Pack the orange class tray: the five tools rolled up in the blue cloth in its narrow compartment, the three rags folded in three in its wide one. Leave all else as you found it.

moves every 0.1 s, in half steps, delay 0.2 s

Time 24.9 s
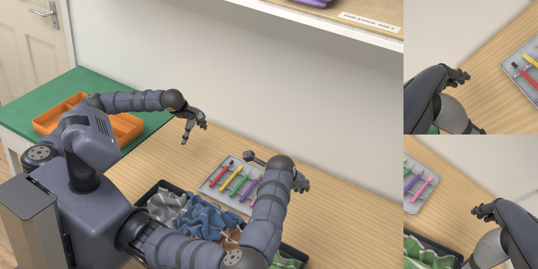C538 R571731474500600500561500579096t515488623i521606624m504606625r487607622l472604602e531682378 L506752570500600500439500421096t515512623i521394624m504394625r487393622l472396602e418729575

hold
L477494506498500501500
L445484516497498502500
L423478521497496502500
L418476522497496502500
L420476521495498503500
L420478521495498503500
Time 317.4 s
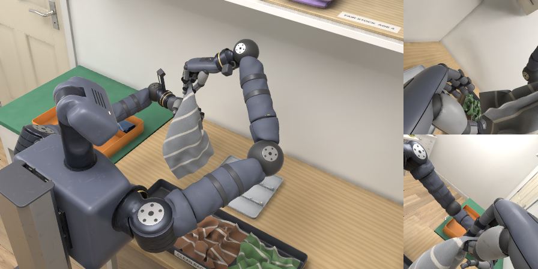C538 R499685539467594500410469532000t513536625i517550625m506545563r490543555l478542550e552690470 L500732566511501401401500489052t515487624i521420626m504420625r488419622l472417609e407750566

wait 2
L501500484t500491500i500505500m500508500r500508500l500506500
L500502468t500490500m500510500r500511500e483510497
L500502464t500495500i500505500m500505500r500505500l500506500e481512496
L500502464t500496500i500506500m500504500r500504500l500506500e482512495
L501502463i500503500m500501500
L501502463t501490498i500506499m500504499
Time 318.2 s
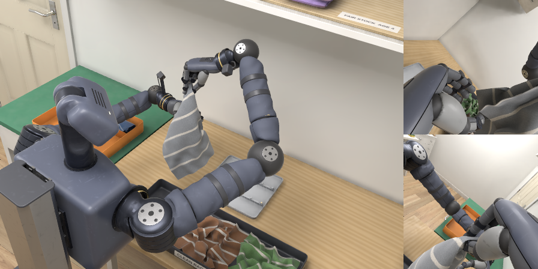C538 R499685539467594500410469532000t513536625i517550625m506545563r490543555l478542550e552690470 L500733561511501401401500489038t515479624i521425626m504428625r488428622l472423609e404752566

L501502463t500498500i500503500m500501500
L500502464t501492498i500507499m500503499
L500502464t499503501i500499500m500500501
L501502466
L501500480
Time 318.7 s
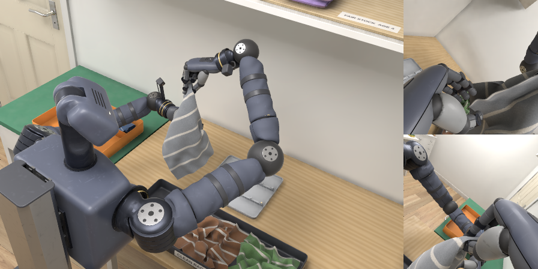C538 R499685539467594500410469532000t513536625i517550625m506545563r490543555l478542550e552690470 L501733550511501401401500489028t515473624i521432625m504430625r488429622l472428609e401755564

L500500493i500499500
Lt500501500
Lm500500499
hold
hold
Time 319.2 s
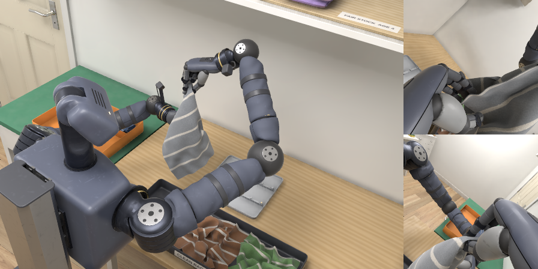C538 R499685539467594500410469532000t513536625i517550625m506545563r490543555l478542550e552690470 L501733546511501401401500489031t515476624i521430625m504430626r488429622l472428609e400757563

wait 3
Lt500495500i500504500m500504500r500505500l500505500
hold
Lt500495500i500504500m500504500r500505500l501505500
Lt500496500i500504500m500504500r500505500l501505500
Lt500496500i500504500m500504500r500505500l500505500
Lt500496500i500504500m500504500r500505500l500505500
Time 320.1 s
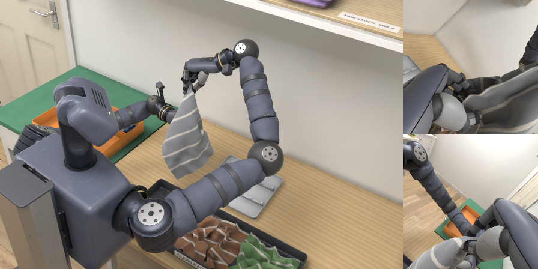C538 R499685539467594500410469532000t513536625i517550625m506545563r490543555l478542550e552690470 L501733546511501401401500489022t515471624i521434625m504434625r488434622l472433609e400757563

Lt500496500i500504500m500504500r500505500l500505500
Lt500496500i500504500m500504500r500505500l500505500
Lt500496500i500504500m500504500r500505500l500505500
Lt500495500i500505500m500504500r500505500l500505500
Lt500495500i500505500m500504500r500505500l500505500
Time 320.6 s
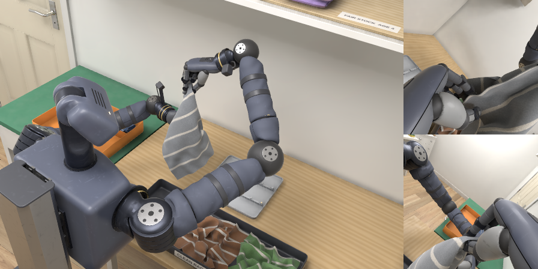C538 R499685539467594500410469532000t513536625i517550625m506545563r490543555l478542550e552690470 L501733546511501401401500489010t515465624i521440625m504441625r488442622l472441609e400757563

Lt500495500i500505500m500504500r500505500
Lt500495500i500505500m500505500r500505500l500505500
Lt500495500i500505500m500505500r500506500l500505500
Lt500493499i500506499m500505500
Lt500493499i500508498m500505500
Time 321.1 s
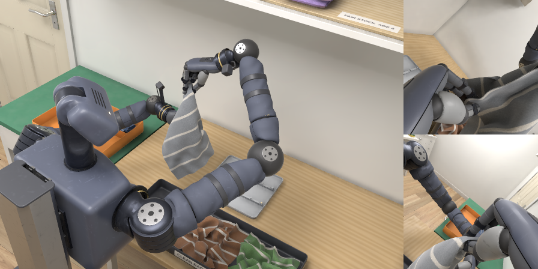C538 R499685539467594500410469532000t513536625i517550625m506545563r490543555l478542550e552690470 L501733546511501401401500489000t515460625i521446626m504447625r488450622l472448609e400757563

Lt500492497i500507498m500502499
Lt502479492i499514495m500505497
Lt503466485i498519492m501508495
Lt504462482i497521490m501509495
hold
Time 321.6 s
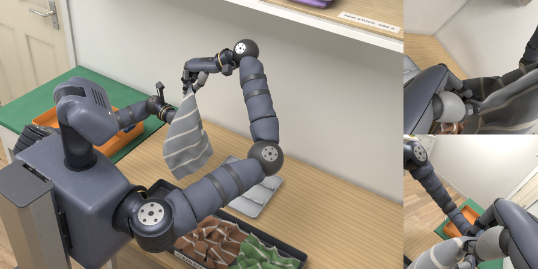C538 R499685539467594500410469532000t513536625i517550625m506545563r490543555l478542550e552690470 L501733546511501401401500489000t515460626i522448626m504450625r488453622l472451609e400757563

hold
hold
Lt505470484
hold
hold
